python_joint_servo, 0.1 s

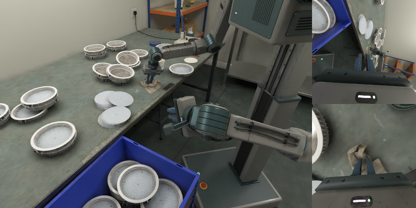R joints -7 27 93 16 -76 -92, 445 -464 771, 19 -18 -96, -98 -10 -17, 14. L joints -3 22 115 75 -80 -151, 463 171 1003, 24 -83 -51, 10 -50 86, 12. Torso joints 881. Camera 607 657 1412, -15 -79 -59, -98 19 -1
right.servo_j([-0.121, 0.472, 1.630, 0.272, -1.318, -1.599])
right.gripper.move(0.014)
left.servo_j([-0.047, 0.387, 2.013, 1.316, -1.399, -2.633])
left.gripper.move(0.012)
torso.move(0.881)

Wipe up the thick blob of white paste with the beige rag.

right.servo_j([-0.121, 0.469, 1.623, 0.268, -1.311, -1.602])
